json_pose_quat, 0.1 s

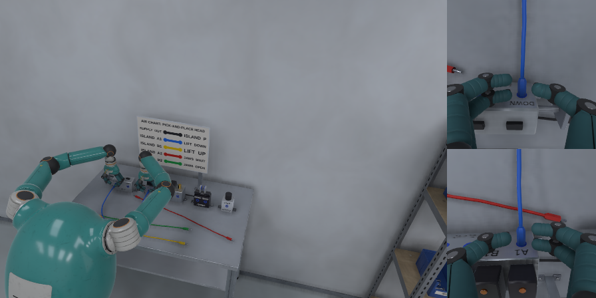R 587 -42 62, -1 1 -100, -9 100 1, 25, tips 0 -22 129, 12 20 130, -12 21 130. L 571 165 63, 0 1 -100, -5 100 1, 24, tips 0 22 130, 12 -20 131, -12 -20 130. Base. Camera -706 -775 1258, 83 19 -52, 27 -96 8
{"right": {"position": [0.587, -0.042, 0.062], "rotation": [0.005, 0.044, -0.999, -0.006], "gripper": 0.025, "thumb": [0.000, -0.022, 0.129], "index": [0.012, 0.020, 0.130], "middle": [-0.012, 0.021, 0.130]}, "left": {"position": [0.571, 0.165, 0.063], "rotation": [0.001, 0.023, -1.000, -0.003], "gripper": 0.024, "thumb": [0.000, 0.022, 0.130], "index": [0.012, -0.020, 0.131], "middle": [-0.012, -0.020, 0.130]}, "base": [0.000, 0.000, 0.000]}

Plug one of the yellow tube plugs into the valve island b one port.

{"right": {"position": [0.565, -0.050, 0.087], "rotation": [-0.003, 0.023, -1.000, -0.008], "gripper": 0.026, "index": [0.012, 0.021, 0.130]}, "left": {"position": [0.548, 0.166, 0.087], "rotation": [-0.010, 0.045, -0.999, 0.004], "gripper": 0.027, "thumb": [0.000, 0.023, 0.130], "index": [0.012, -0.022, 0.131], "middle": [-0.012, -0.021, 0.131]}}
